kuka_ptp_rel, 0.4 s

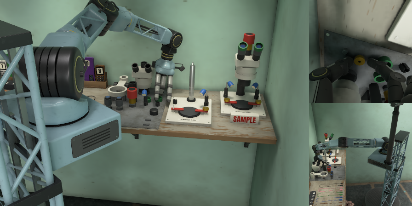R joints -45 82 -52 55 -113 -75 -55, 817 404 25, -17 13 -98, -61 -79 0, 33, tips 0 -29 176, 30 124 157, 0 27 178, -30 125 157. Torso joints 604. Base. Camera -305 -753 717, 62 66 -43, 73 -69 -1

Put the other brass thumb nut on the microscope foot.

PTP_REL {A1 0.07, A2 0.08, A3 0.00, A4 -0.20, A5 0.00, A6 -0.04, A7 0.09}
GRIP(21.9)
SET_thumb({thumb_x 0.0, thumb_y 5.7, thumb_z -0.5})
SET_middle({middle_x 0.0, middle_y -6.8, middle_z -0.3})
